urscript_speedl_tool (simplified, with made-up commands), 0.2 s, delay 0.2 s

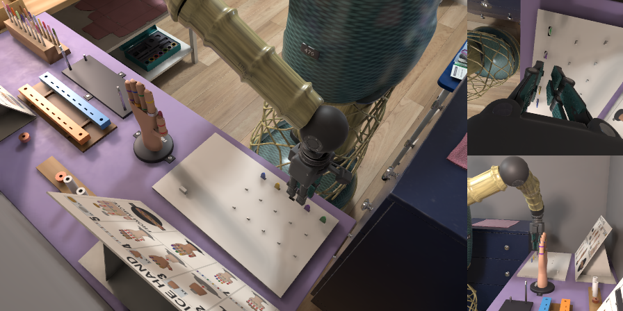R 177 732 413, 0 100 0, -74 0 -67, 18. Camera 1628, 2 82 57, 100 -2 0

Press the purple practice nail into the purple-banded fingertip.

speedl(in_tool([0.010, -0.002, 0.011, 0.01, 0.01, -0.06]), a=5)
rq_move(214)
